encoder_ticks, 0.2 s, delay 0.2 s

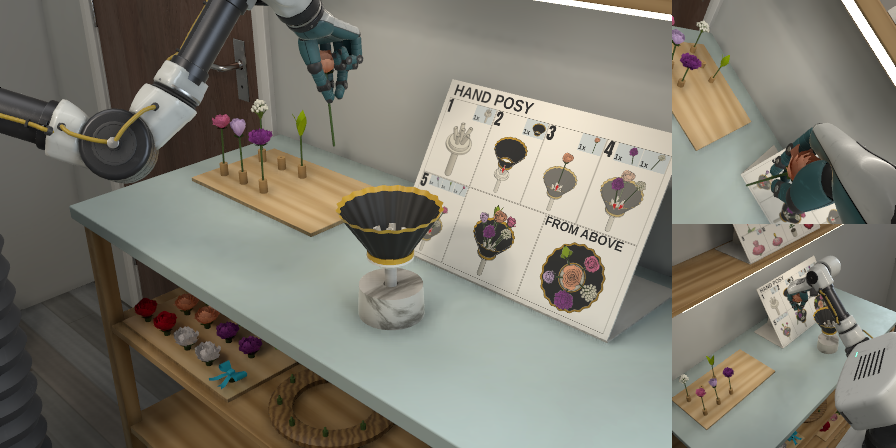R joints 52 46 85 49 -99 -23, 540 -505 299, 7 -15 -99, 95 32 2, 0, tips 15 35 124, 24 51 126, 6 50 125, -10 40 63, -22 40 57. Torso joints 398. Base. Camera -350 -1436 702, 62 65 -44, 71 -70 -5
2641,2566,3019,2604,919,1787,0,15,35,124,24,51,126,6,50,125,-10,40,63,-22,40,57,398,0,0,2048

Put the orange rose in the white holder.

2665,2677,2865,2694,975,1658,0,15,36,124,23,50,125,6,50,125,-10,40,63,-22,40,57,398,0,0,2048
